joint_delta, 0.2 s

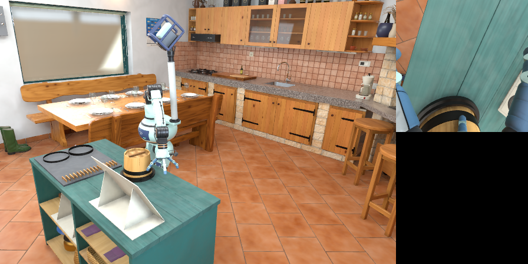R joints -58 63 65 -7 32 66, 366 612 70, 16 25 -95, 99 -8 14, 142, tips 0 -108 127, 96 55 129, -95 56 128. Torso joints 311. Base. Camera 1343 1824 897, -68 -65 -34, -70 72 3

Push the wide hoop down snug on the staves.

R507497511529485472500t500499499i500500500m500499500 B500500500
